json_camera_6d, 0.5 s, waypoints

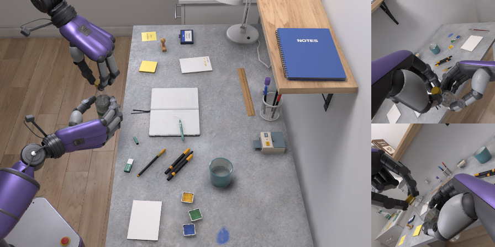R -326 -85 1512, 16 -68 72, 99 12 -11, 49, tips 26 44 217, 36 119 219, 7 119 219, -22 118 213, -48 119 191. L -327 -158 1441, 1 66 75, -91 -30 27, 19, tips 28 -59 217, 42 -105 219, 10 -104 219, -18 -75 98, -39 -73 89. Camera 1995, -1 -65 -76
{"right": {"position": [-0.326, -0.085, 1.512], "rotation": [0.011, -0.727, -0.686, 0.986, 0.120, -0.112], "gripper": 0.049, "thumb": [0.026, 0.044, 0.217], "index": [0.036, 0.119, 0.219], "middle": [0.007, 0.119, 0.219], "ring": [-0.022, 0.118, 0.213], "little": [-0.048, 0.119, 0.191]}, "left": {"position": [-0.327, -0.158, 1.441], "rotation": [-0.406, 0.684, -0.606, -0.914, -0.299, 0.274], "gripper": 0.019, "thumb": [0.028, -0.059, 0.217], "index": [0.042, -0.105, 0.219], "middle": [0.010, -0.104, 0.219], "ring": [-0.018, -0.075, 0.098], "little": [-0.039, -0.073, 0.089]}}

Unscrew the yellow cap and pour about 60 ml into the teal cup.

{"right": {"position": [-0.327, -0.086, 1.512], "rotation": [0.016, -0.726, -0.687, 0.980, 0.146, -0.132], "gripper": 0.035, "thumb": [0.027, 0.072, 0.210], "index": [0.036, 0.102, 0.215], "middle": [0.008, 0.110, 0.216], "ring": [-0.021, 0.113, 0.212], "little": [-0.048, 0.118, 0.191]}, "left": {"position": [-0.327, -0.159, 1.439], "rotation": [-0.167, 0.746, -0.645, -0.986, -0.124, 0.112], "gripper": 0.004, "thumb": [0.030, -0.088, 0.207], "index": [0.039, -0.088, 0.213], "middle": [0.010, -0.091, 0.212], "ring": [-0.018, -0.075, 0.098], "little": [-0.038, -0.073, 0.089]}}
